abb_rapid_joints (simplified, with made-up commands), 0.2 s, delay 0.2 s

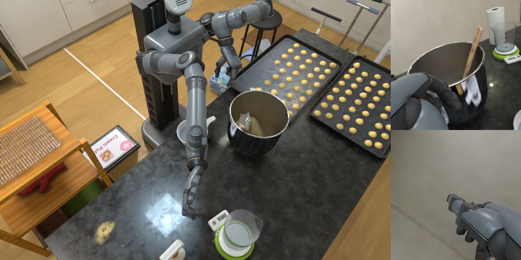R joints 123 16 128 63 -32 -2 -2, 773 -546 322, 99 -13 1, -13 -99 -1, 0, tips 67 95 79, 27 81 105, 6 85 110, -16 79 105. L joints 110 54 -58 104 -90 85 -95, 433 -78 262, 0 -34 -94, -100 1 0, 35, tips 17 -11 124, 27 -81 125, 6 -44 74, -13 -40 67. Torso joints 535. Camera 902 -769 1111, -37 41 -83, 72 69 2
T_ROB_R: MoveAbsJ [122.7,15.9,127.9,63.4,-32.0,-2.2,-2.0], v10, fine, tool0;
T_ROB_R: g_MoveTo 0.0;
T_ROB_R: Set_thumb [67.0,94.8,79.3];
T_ROB_R: Set_index [27.2,80.7,104.8];
T_ROB_R: Set_middle [5.6,84.8,110.4];
T_ROB_R: Set_ring [-15.8,78.9,105.3];
T_ROB_L: MoveAbsJ [109.9,54.1,-57.8,103.5,-90.3,85.4,-95.4], v10, fine, tool0;
T_ROB_L: g_MoveTo 35.5;
T_ROB_L: Set_thumb [17.0,-10.6,123.7];
T_ROB_L: Set_index [26.7,-81.2,124.9];
T_ROB_L: Set_middle [5.6,-43.9,74.5];
T_ROB_L: Set_ring [-13.1,-40.3,66.6];
Set_torso [535.1];

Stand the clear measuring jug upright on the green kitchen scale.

Stop;
